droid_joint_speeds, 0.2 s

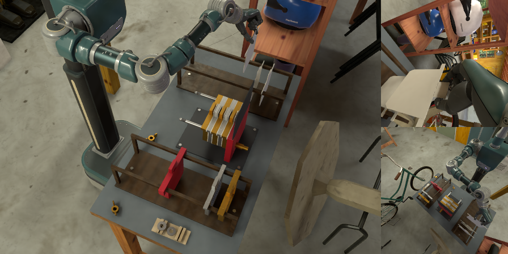R joints 87 -1 -77 80 66 -55 -24, 559 289 1138, 57 9 -82, -12 99 3, 23, tips 15 19 124, 15 71 126, 6 43 71, -10 41 62, -21 39 56. Torso joints 752. Base. Camera 878 -735 2048, -28 49 -82, 86 50 0

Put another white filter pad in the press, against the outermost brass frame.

[0.14, 0.53, 0.07, 0.62, 0.19, -0.15, 0.10, 0.92, 0.000, 0.000, 0.000, 0.000, 0.000, 0.000, 0.000, 0.000, 0.000, 0.000, 0.000, 0.000, 0.000, 0.000, 0.000, -0.009, 0.000, 0.000, 0.00]
